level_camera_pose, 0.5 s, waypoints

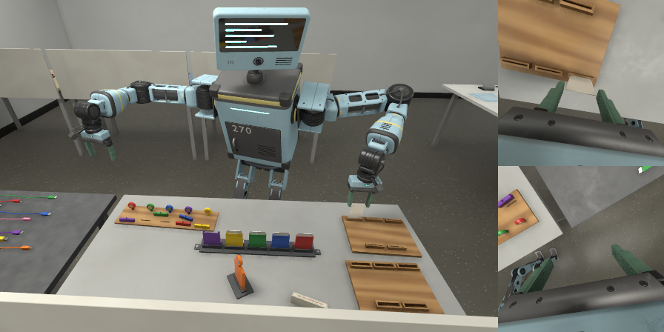R -649 618 1018, 0 100 0, -95 0 33, 110. L 448 715 814, 0 100 -4, -100 0 8, 61. Base. Camera 816, 0 55 83, 100 -1 0
R338655504500600500405500533110 L612679454500600496400500508061 B500500500

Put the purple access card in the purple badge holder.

L612675453500600496400500508049
